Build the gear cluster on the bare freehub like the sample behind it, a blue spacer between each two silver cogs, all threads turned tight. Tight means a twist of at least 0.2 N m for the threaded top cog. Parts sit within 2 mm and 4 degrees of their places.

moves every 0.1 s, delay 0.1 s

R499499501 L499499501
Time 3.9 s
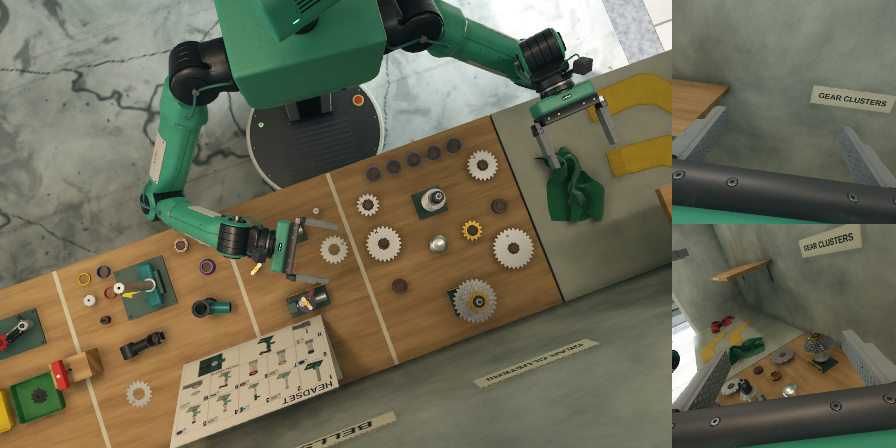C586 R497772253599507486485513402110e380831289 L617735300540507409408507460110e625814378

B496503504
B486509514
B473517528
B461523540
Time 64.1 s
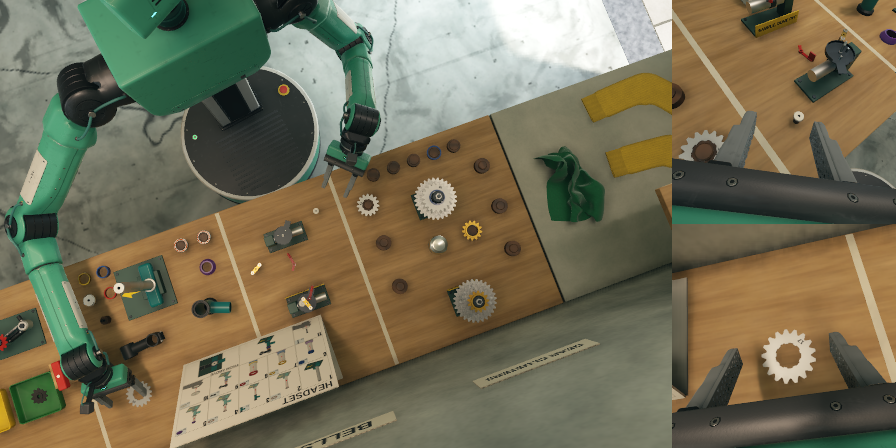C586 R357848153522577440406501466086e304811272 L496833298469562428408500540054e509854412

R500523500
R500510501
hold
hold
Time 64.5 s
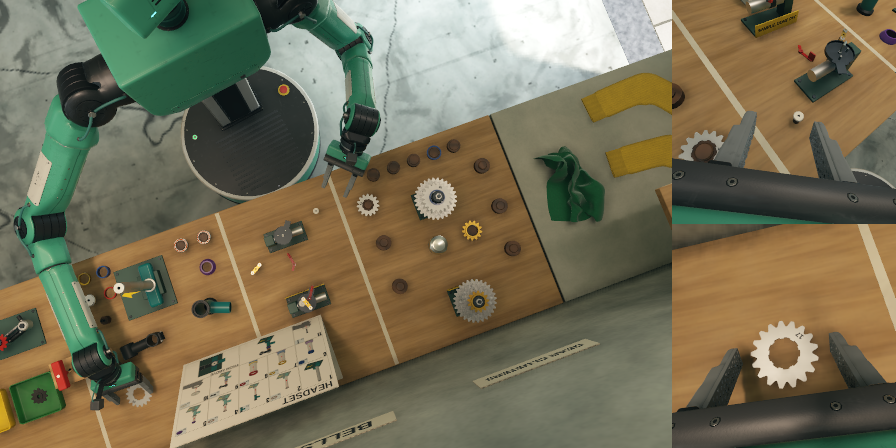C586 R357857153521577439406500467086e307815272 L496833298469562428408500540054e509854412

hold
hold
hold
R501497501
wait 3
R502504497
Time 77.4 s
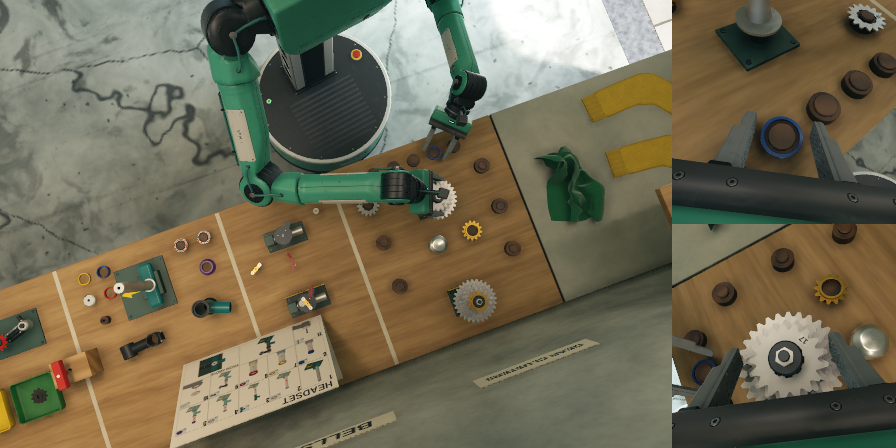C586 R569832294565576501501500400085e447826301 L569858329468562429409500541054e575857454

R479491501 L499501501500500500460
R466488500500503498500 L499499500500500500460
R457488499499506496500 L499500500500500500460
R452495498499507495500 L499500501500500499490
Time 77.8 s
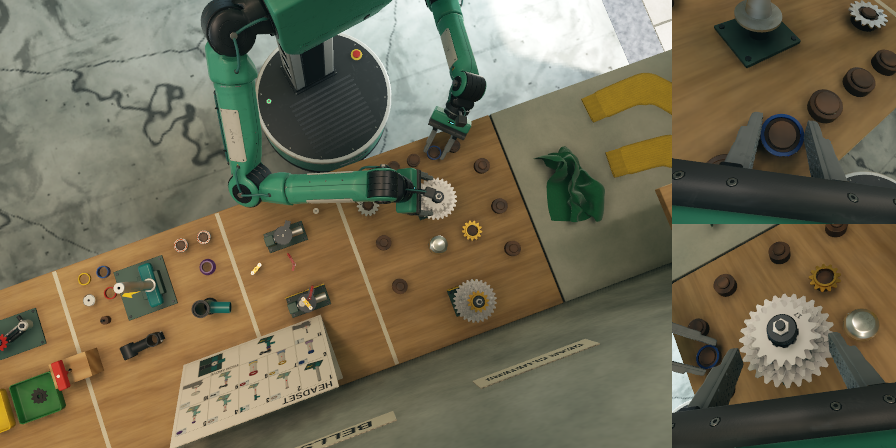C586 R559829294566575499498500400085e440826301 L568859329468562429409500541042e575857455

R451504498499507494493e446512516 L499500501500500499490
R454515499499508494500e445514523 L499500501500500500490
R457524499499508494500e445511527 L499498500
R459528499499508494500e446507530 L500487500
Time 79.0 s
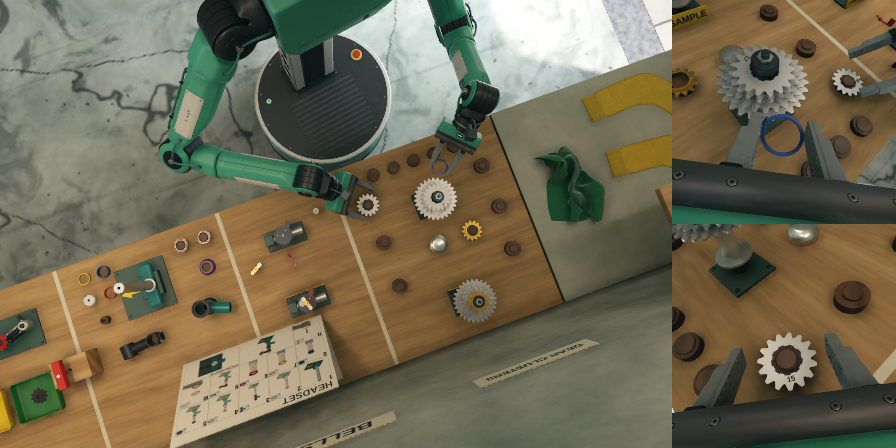C586 R521852291576561479474500404078e390834325 L567830311465563430410500544042e583854426

L496476463
L496490464500501500500
L497503470
L499511482
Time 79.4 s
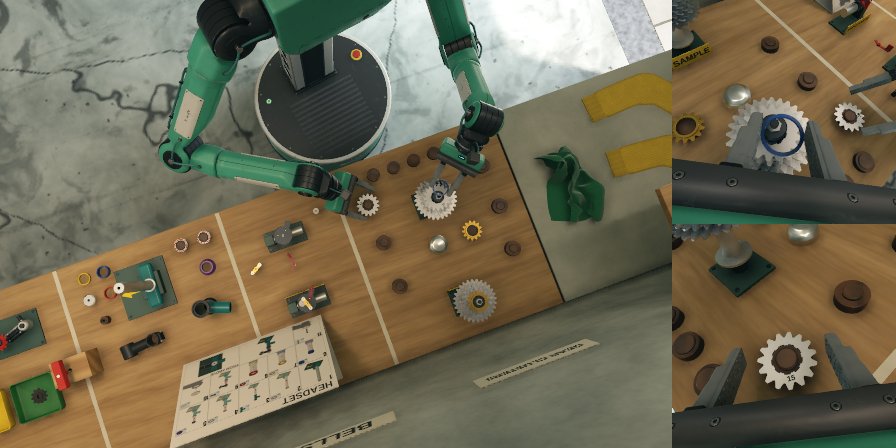C586 R521852291576562479473500404078e390834325 L565823295464563431411500546042e585848406

L500514494
L500509500
hold
hold
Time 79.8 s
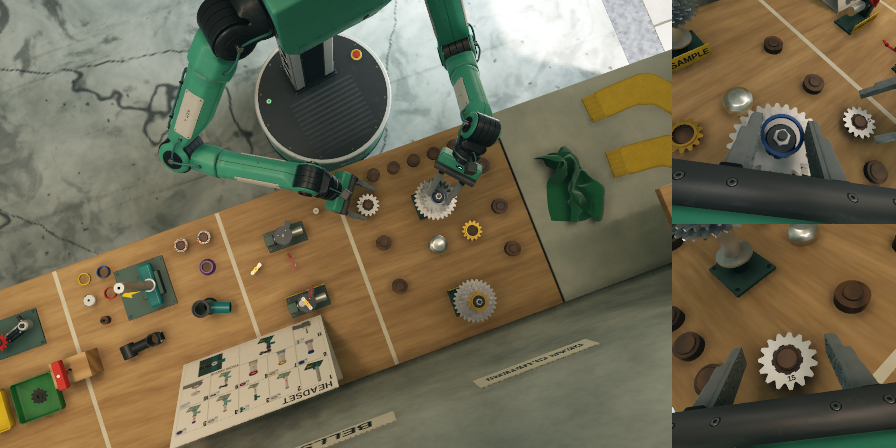C586 R521852291576562479474500404078e390834325 L565828292464563431411500546042e584848405

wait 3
R501499502 L501499502
hold
R501499501
hold
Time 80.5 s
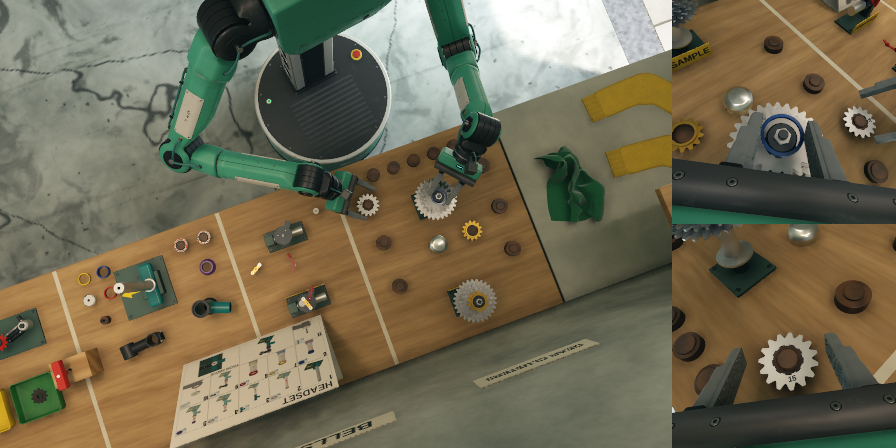C586 R522852291576562479473500404078e391835325 L565828292464563431411500546042e584848405

hold
L500502502
L500506503
L500510502e495504505
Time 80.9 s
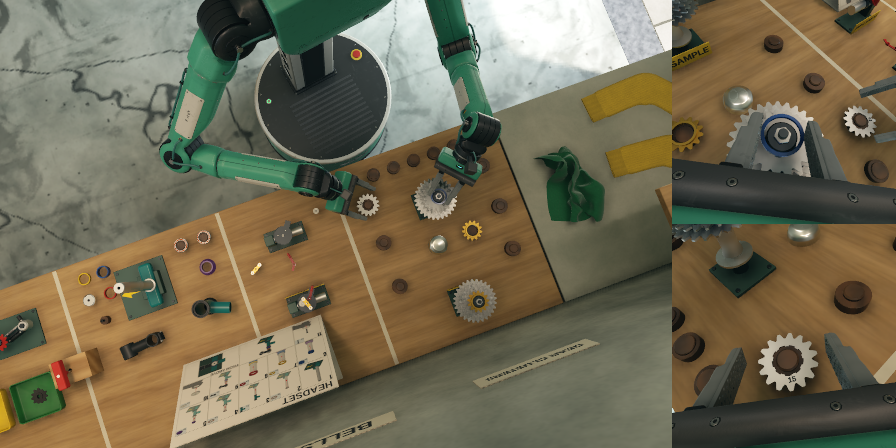C586 R522852291576562479474500404078e391835325 L565829292464563431411500546042e584848405

L500511501e494504504
L500507501
hold
hold
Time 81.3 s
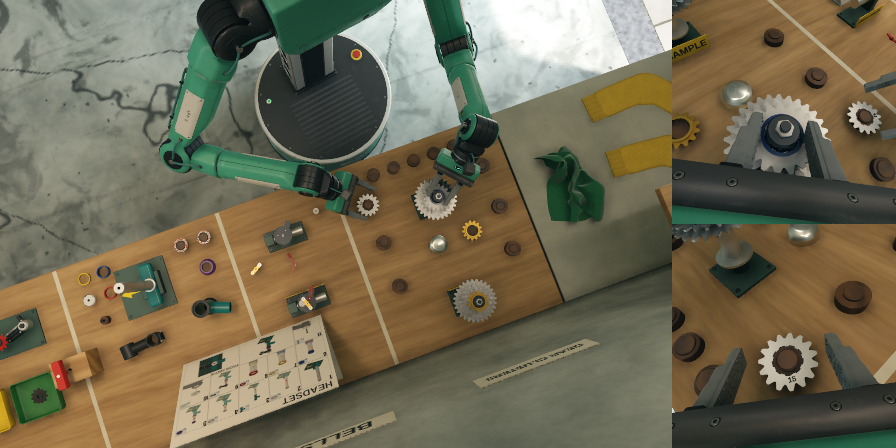C586 R522852291576562479474500404078e391835325 L565832292464563431411500546042e583850407

R503505501 L500499501500500500512
R506511500
R505513500
R503510500 L500497501
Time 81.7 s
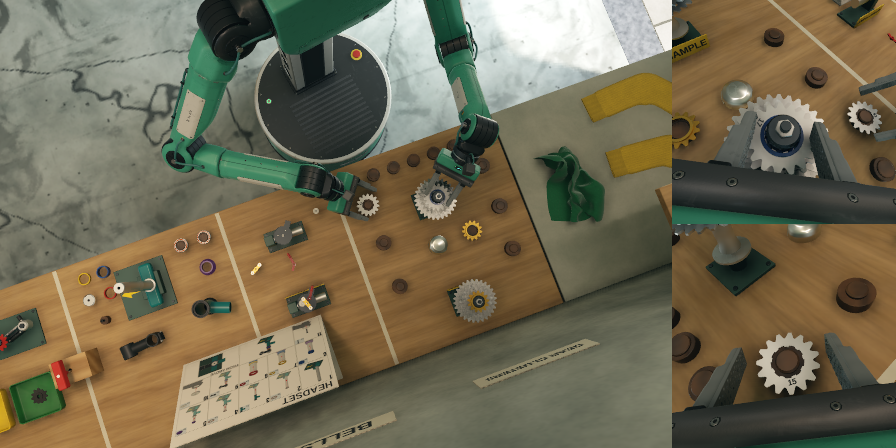C586 R523856291576562479473500404078e392836326 L565832292464563431411500546054e583849407

R501505501 L499488502
R500501501500500500460 L500478501
R499500501500500500460 L504469499506499497500
R499499501499500500460 L510467496512498495500
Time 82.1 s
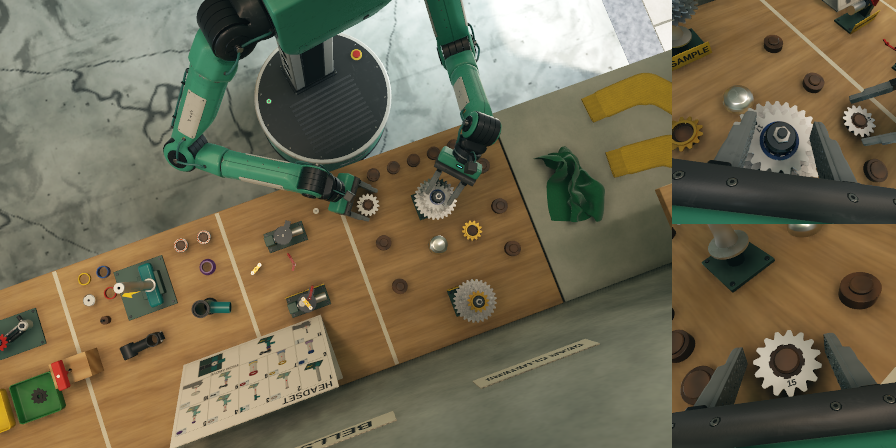C586 R524858291576562479474500404066e393837327 L565826293464563431411500546054e584848405

R500499501499500500490 L520479488515497494500e517469458
R500499501500500500490 L529496481516497493516e518468464
R500499501500500500490 L534508478516497493500e527462472
R500497501 L536513478516496493500e526462476
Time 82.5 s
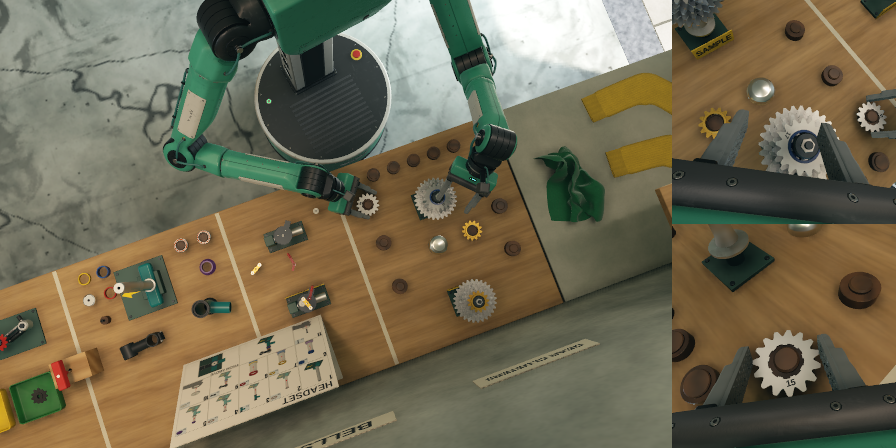C586 R523858291576561479474500404065e392837327 L575820286473580446409498542070e592836389

R501488501 L535517480516496493500e521463477
R503476501500498500500 L532521481516497493500e516464477
R511466502500495500500 L529527483516497493500
R521461503500493500500 L525532487516496493500
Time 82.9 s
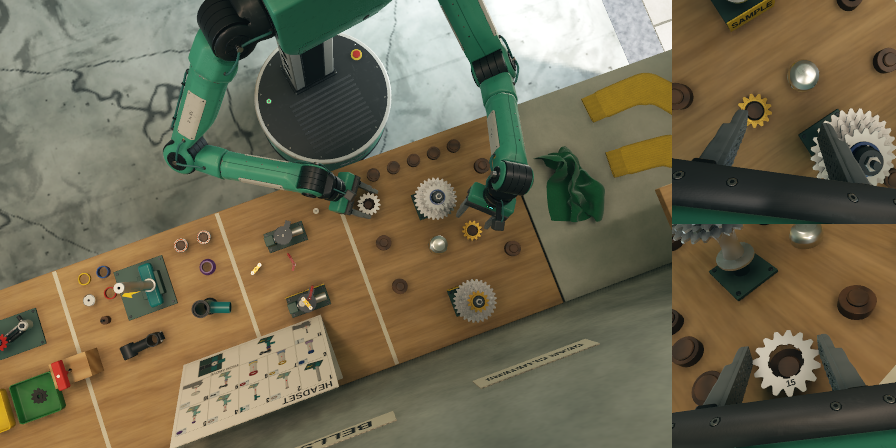C586 R524851291576561481475500403065e393836325 L589829277484593467407497537070e601820380

R530461503500491500500 L519537492516496493500
R536464503500491500500 L513540496515497492500e494481480
R539465504500491500500 L508540500515497493500e491483482
R539465504500491499500 L505536504513497494500
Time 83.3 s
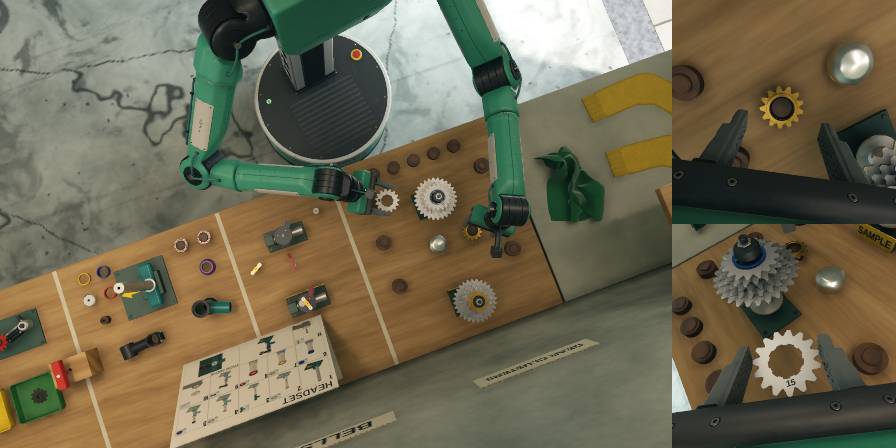C586 R538836292578562490488500401065e405833314 L597846273495599490405499532070e600811371

R539466504500491499500 L501528504508498496500
R540471505500491500500 L500520502502496498500
R540479505500492500500 L500510501500479500500
R539490504500493500500 L500503502499460500500e498501498
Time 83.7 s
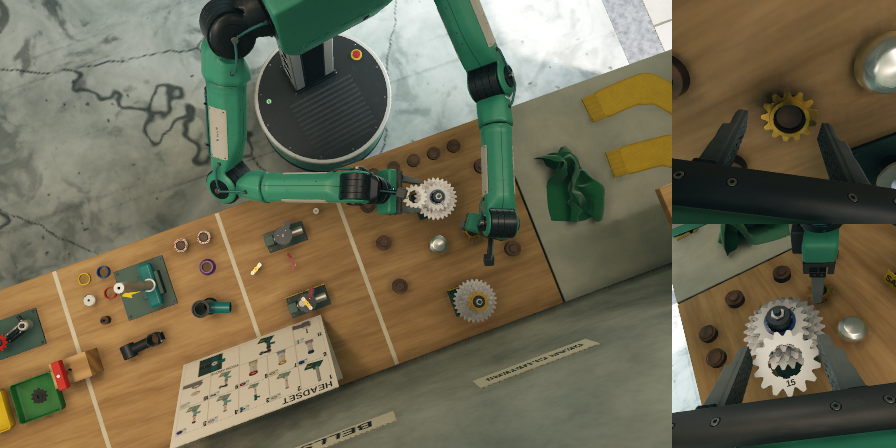C586 R555823293579562501501500400065e425829304 L598858274500600500403500524070e596809367

R535499502500495499500 L499499501500450499500
R528506502500496499500 L499499501500449499500e498498499
R516511502 L498498501499449500500
R505512501 L500498502499448500500
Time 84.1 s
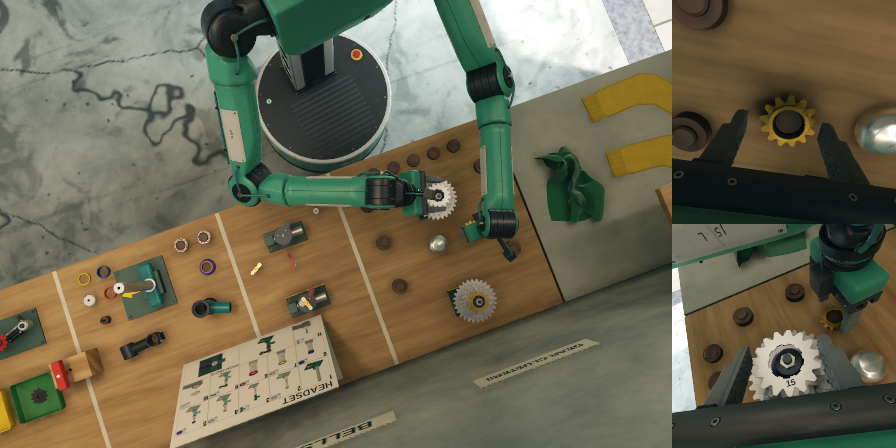C586 R569824294579561507509500400065e440827302 L598858273500600500411500454070e595809367

R500508502 L499499502500448500500e499497497
L499499501500449500500
R499500501 L501498501500449499500e501494497
L499500501500448500500
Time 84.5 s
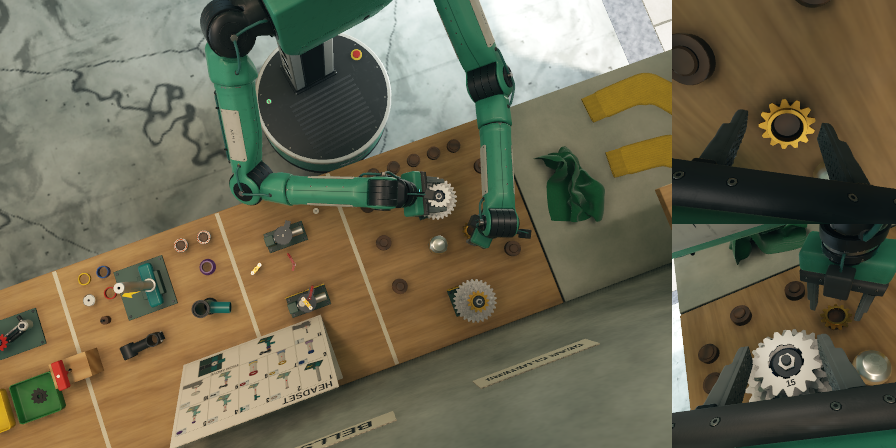C586 R569827294579561507509500400065e440829303 L598858274500600500468500405070e595810367

L500498501500448500500e497498497
R500499501 L499499502500449500500
L500499501500449499500e500496497
L499499501500452500500
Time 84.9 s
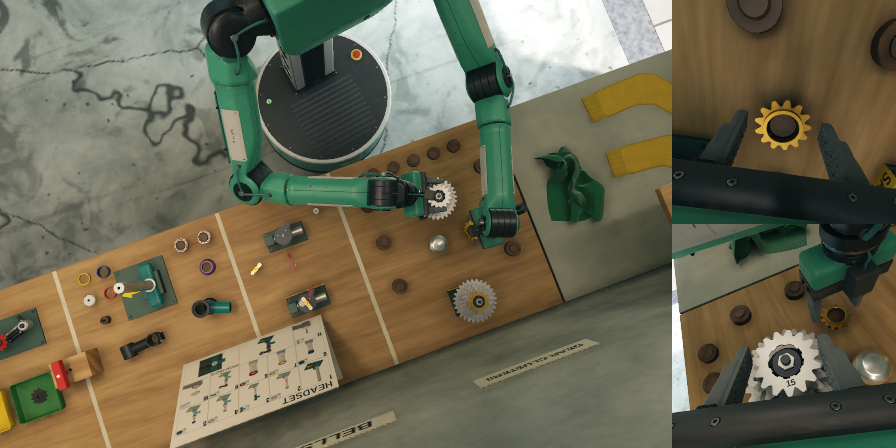C586 R569827294579561507509500400065e440829303 L598858274500600500542500409070e595810367

L501498501500469500500
hold
hold
hold
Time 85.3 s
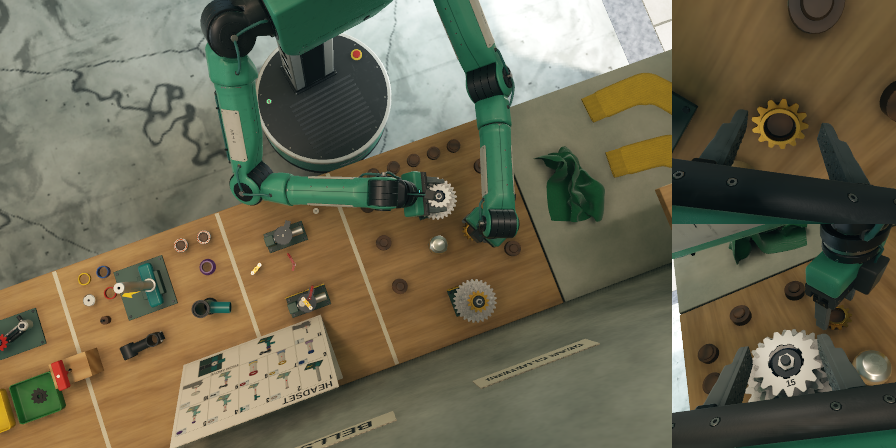C586 R569827294579561507509500400065e440829303 L598858274500600500572500430070e595810367

hold
L499499501
hold
hold
L499499502
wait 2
R499502501
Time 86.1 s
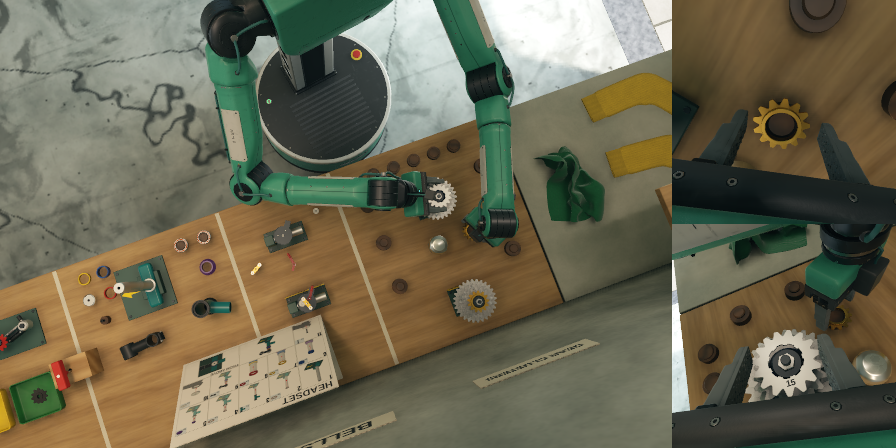C586 R569827294579561507509500400065e440829303 L597858274500600500572500430070e595810367

R499506501
R500510501
R500510501
R500506501
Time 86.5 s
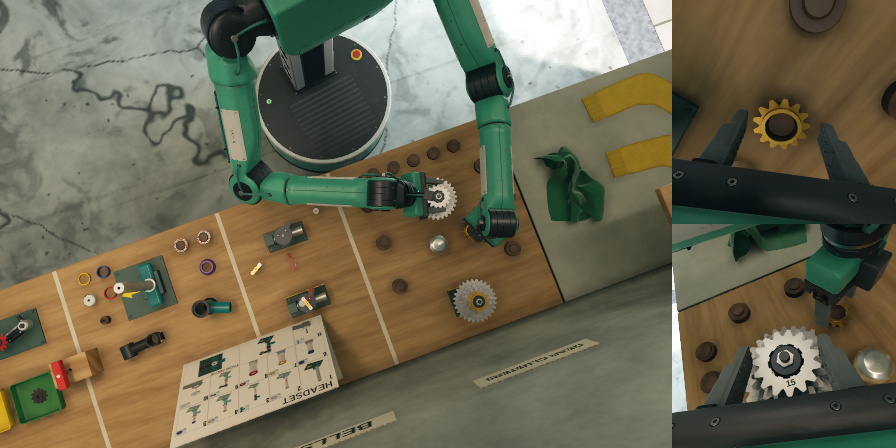C586 R569829294579561507509500400065e440830304 L597858274500600500572500430070e595810367

hold
hold
R499499501500500501513 L499491500500501500500
R498498501 L498485500500503500500
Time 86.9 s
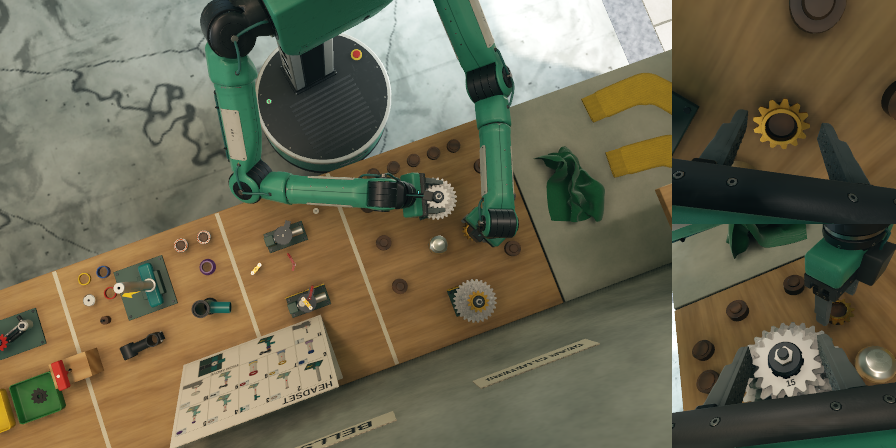C586 R569831294579561507509500400065e439830304 L597858274500600500572500430070e595810367

R491495500 L498487500499509500500
R481492500 L499494501500515500500
R469488498500500499500 L499497501500518500500
R461484497500499499500 L499498501500519500500
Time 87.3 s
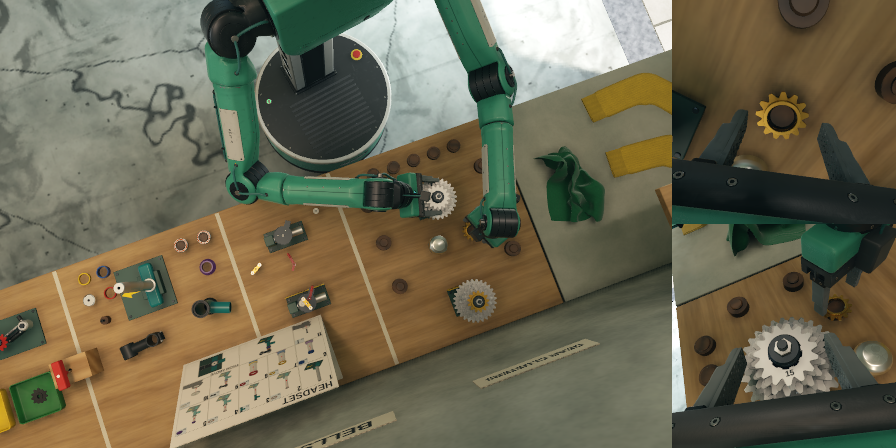C586 R565830294578562507509500400078e436830304 L597854273500600500562500422070e596808366

R456482494500499499500 L499498501500519500500
R456482492500498499500 L499498501500519500500
R456482489500498499500 L500499501500519500500
R457482486500498499500 L501498501500519500500
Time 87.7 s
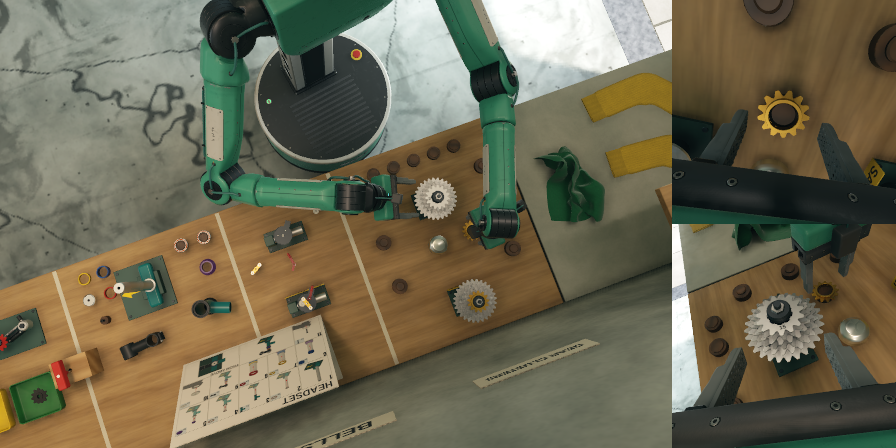C586 R547823291579560508510500401078e419826302 L597853273500600500538500407070e597807366

R459483484500498499500 L500498502500519500500
R462484485500499499500 L500497502499519500500
R469487488500499499500 L500498501500519500500
R478490492 L500498501500518500500
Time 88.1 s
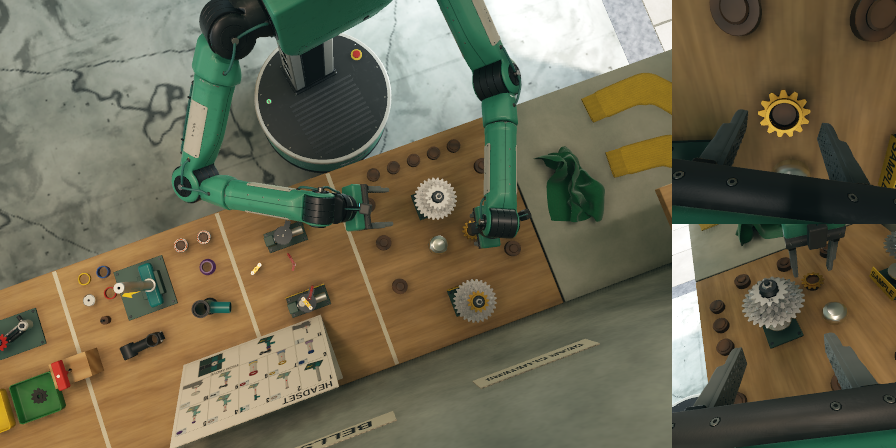C586 R530816284580559510512500401078e403820302 L597853273500600500510500400070e599805367

R489494496 L499498501500518500500
L500499502500519500500
L500498501500519501500
L500498501500519501500
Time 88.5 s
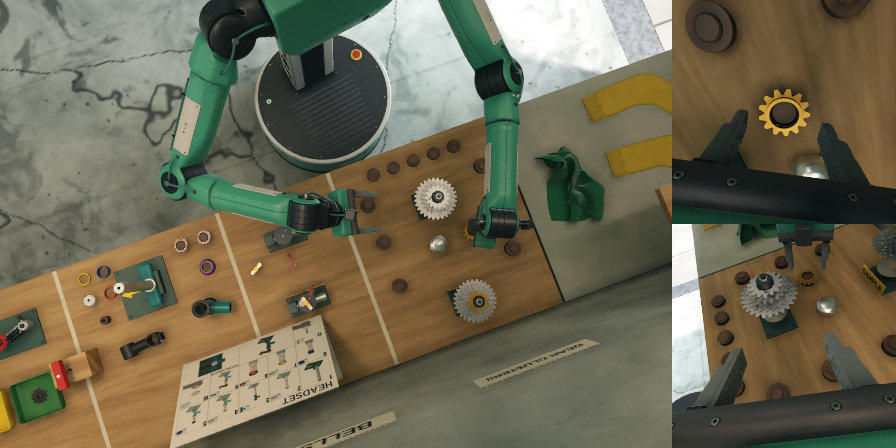C586 R524813281580559510513500401078e398817303 L596853273501600500482500402070e600804366

R500499501 L500498501500519500500
L500498502500518500500
L500497502500518500500
L501498502500519500500
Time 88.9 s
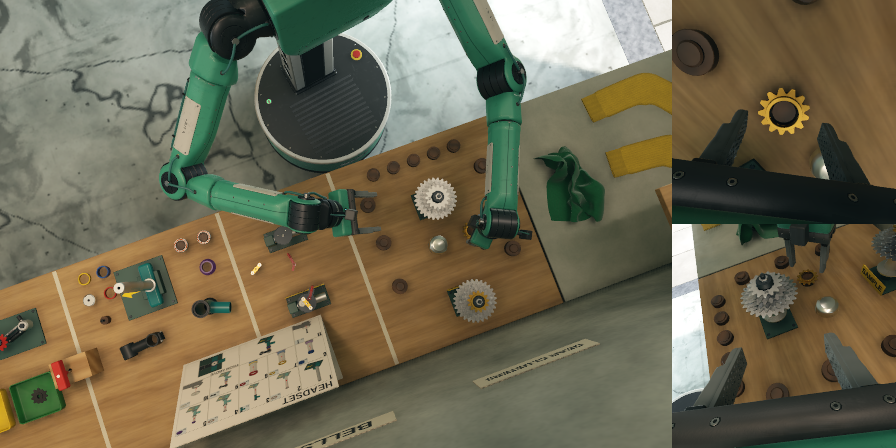C586 R524813281580559510513500401078e398817303 L596852273500600500455500411070e601802366

L500498501500519500500
L500498501500519501500
L500498501500519500500
L500498501499518500500
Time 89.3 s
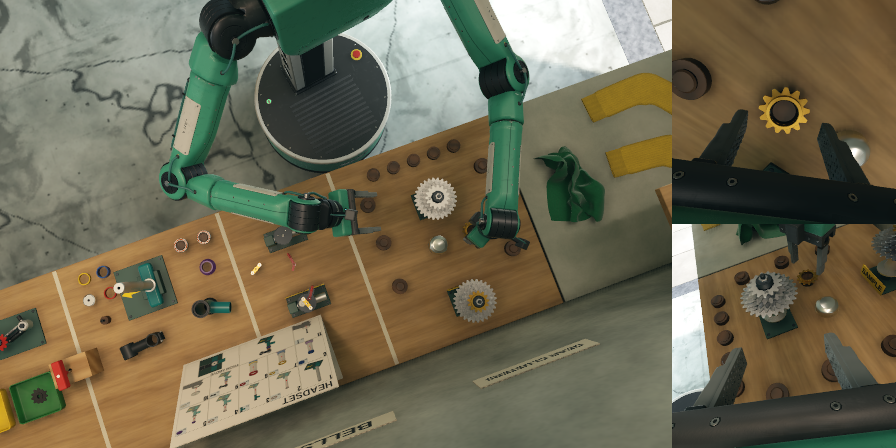C586 R524813281580559510513500401078e398817303 L596852273500600500432500427070e602801366

L499499501499518500500
L500500501500519500500
L500500501500519500500
L499499501500519501500
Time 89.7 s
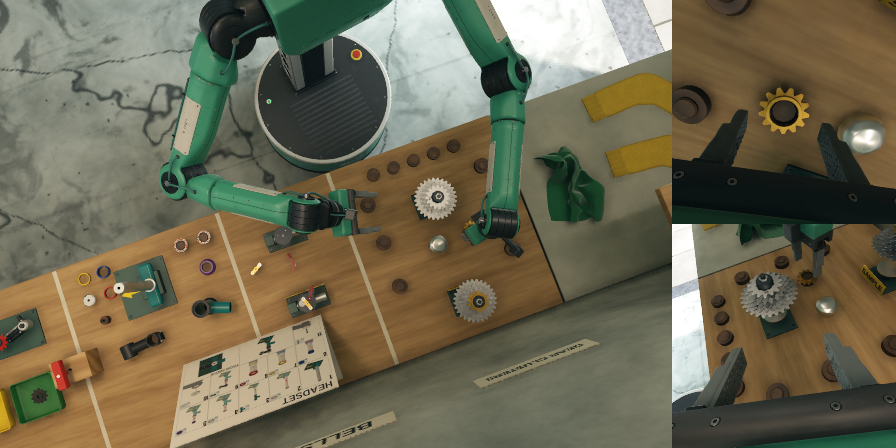C586 R524813281580559510513500401078e398817303 L596852273500600500414500449070e603799366

L500500502500519501500
L500500502500519500500
L500500502500518500500
L500499501500518500500
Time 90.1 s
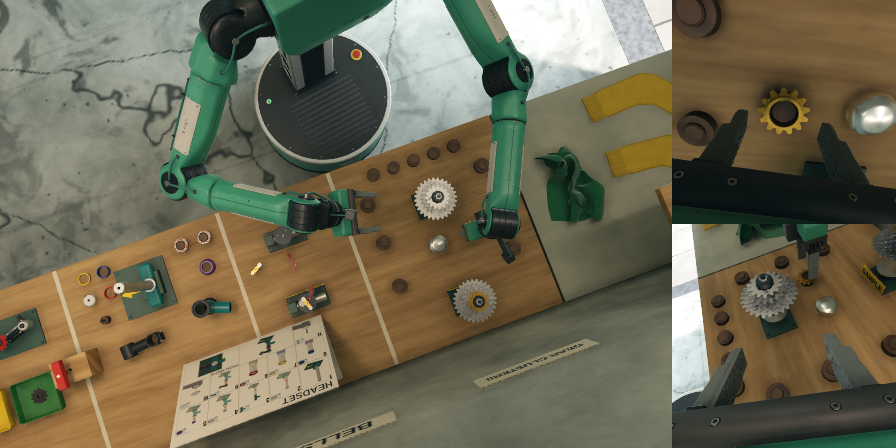C586 R524813281580559510513500401078e398817303 L596852273500600500403500475070e603798366

L501500501500519500500
L500500501500519500500
L500500502500519500500
L500499502500518500500
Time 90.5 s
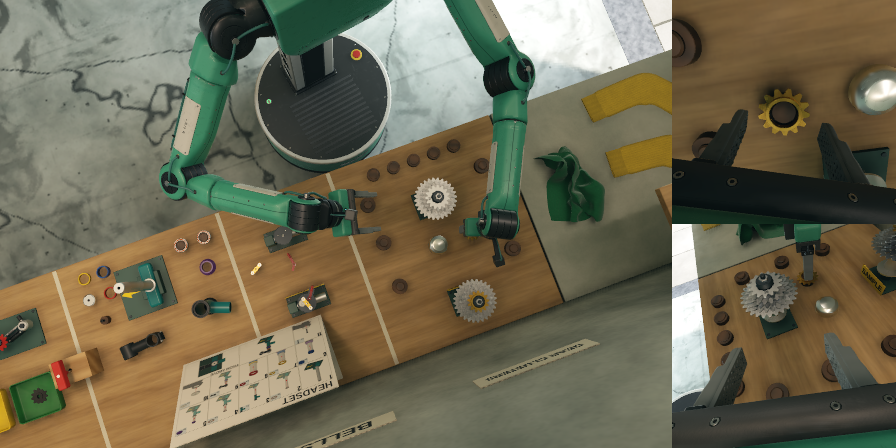C586 R524813281580559510513500401078e398817303 L596853273500600500400500503070e604797366

L501500502500518500500
L501501501500516500500
L500504501500511500500e494504498
L499507501500502501500e493506499
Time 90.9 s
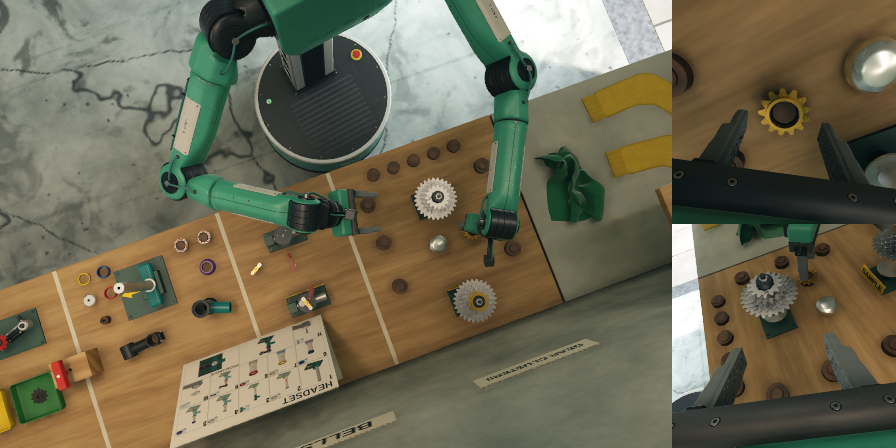C586 R524813281580559510513500401078e398817303 L596853273500600500404500529070e604796366

L500506502500481500500
L500501502499461500500
L499499502499452500500
L500499502500450500500
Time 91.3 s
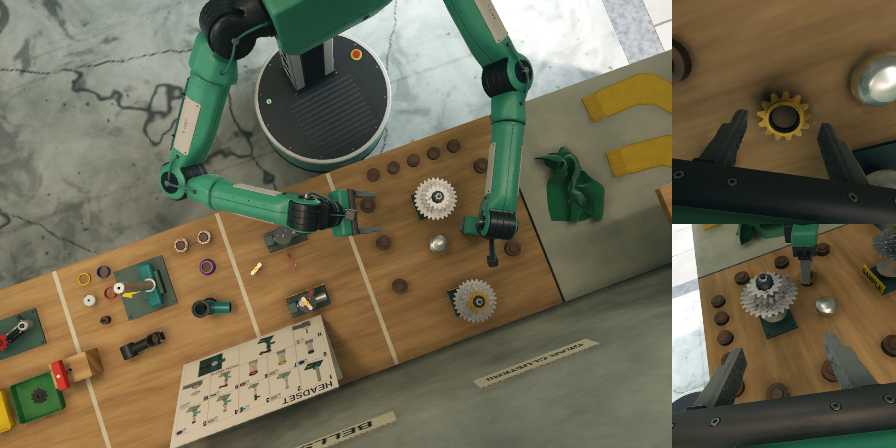C586 R524813281580559510513500401078e398817303 L596855273500600500400500505070e603799366

L500499501500449500500
L500499501500449499500
L500499501500449499500e491508498
L500499501499449500500
